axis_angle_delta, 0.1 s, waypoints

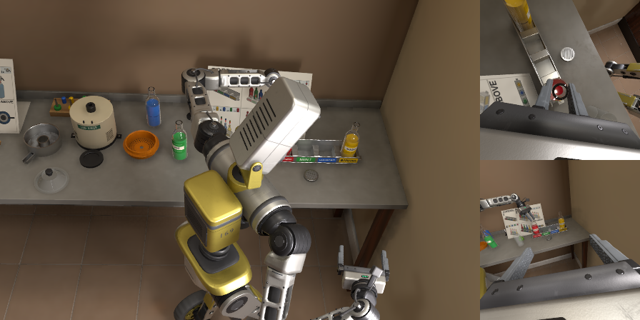R 249 -324 299, 65 75 -16, 76 -64 7, 110. L 449 298 180, 20 -46 -86, -92 -39 0, 29. Base. Camera -548 -783 1588, 39 54 -75, 85 -52 6

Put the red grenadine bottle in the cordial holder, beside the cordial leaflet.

right position: -0.1 0.0 0.1
left rotation: -0.24 -0.06 0.97 0.5; gripper: 5.1
